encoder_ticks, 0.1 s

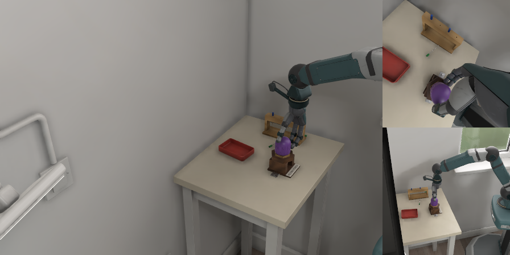R joints -2 25 92 63 87, 583 56 104, -6 60 -80, 8 -79 -60, 61, tips 15 8 124, 21 85 125, 4 85 125. Torso joints 473. Camera -292 991 923, 72 -46 -51, -56 -82 -5
2021,2336,3093,2762,3032,61,15,8,124,21,85,125,4,85,125,473

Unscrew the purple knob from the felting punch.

2009,2306,3139,2747,3332,61,15,8,124,21,85,125,4,85,125,473
